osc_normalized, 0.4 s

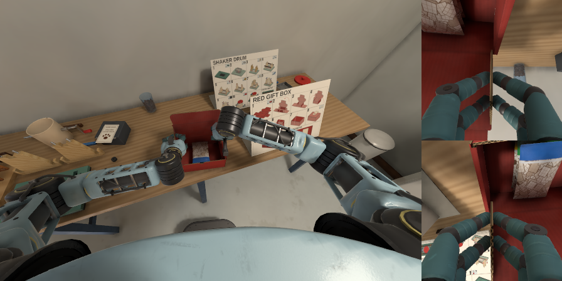R 475 -81 166, 46 0 -89, 4 100 2, 0, tips 19 -6 130, 19 7 130, -19 7 131, -19 -7 131. L 463 111 166, 82 9 -57, -13 99 -2, 0, tips 18 6 130, 19 -7 130, -19 -7 130, -19 6 131. Base. Head -5 56. Camera 124 -6 651, 55 -5 -83, -9 -100 0

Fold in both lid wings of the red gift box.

[-0.085, -0.010, -0.094, 0.015, -0.322, 0.011, 1.00, 0.000, 0.000, 0.000, 0.000, 0.000, 0.000, 0.000, 0.000, 0.000, 0.000, 0.000, 0.000, -0.088, 0.004, -0.095, 0.011, -0.318, -0.009, 1.00, 0.000, 0.000, 0.000, 0.000, 0.000, 0.000, 0.000, 0.000, 0.000, 0.000, 0.000, 0.000, 0.000, 0.000, 0.000, 0.000, 0.000]
